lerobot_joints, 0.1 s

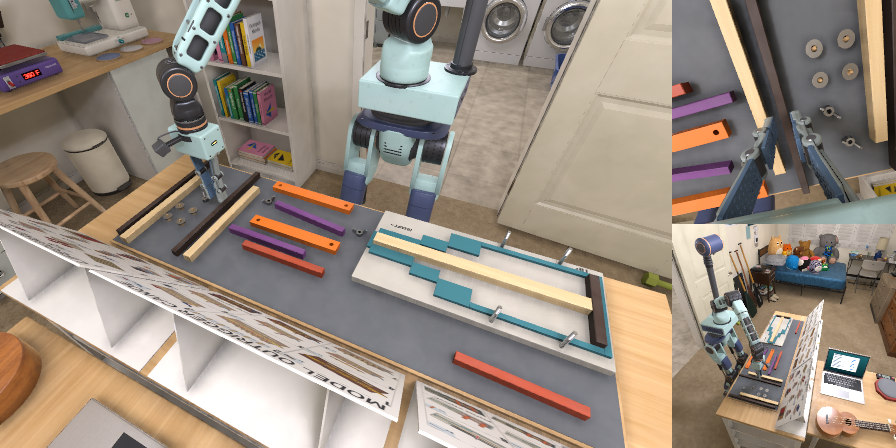R joints 35 52 -1 85 1 43 -36, 493 -329 81, 0 0 -100, 0 -100 0, 22. Torso joints 427. Base. Camera 951 230 610, -64 -31 -71, -42 91 -1
{"j1.pos": 34.8, "j2.pos": 52.2, "j3.pos": -0.9, "j4.pos": 85.2, "j5.pos": 1.2, "j6.pos": 42.6, "j7.pos": -36.0, "grip.pos": 16, "t1.pos": 426.5, "forward.pos": 0.0, "left.pos": 0.0, "turn_left.pos": 0.0}

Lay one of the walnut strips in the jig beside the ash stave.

{"j1.pos": 34.8, "j2.pos": 53.0, "j3.pos": -0.9, "j4.pos": 85.0, "j5.pos": 1.2, "j6.pos": 42.0, "j7.pos": -36.0, "grip.pos": 16, "t1.pos": 426.5, "forward.pos": -0.1, "left.pos": -0.1, "turn_left.pos": 0.0}
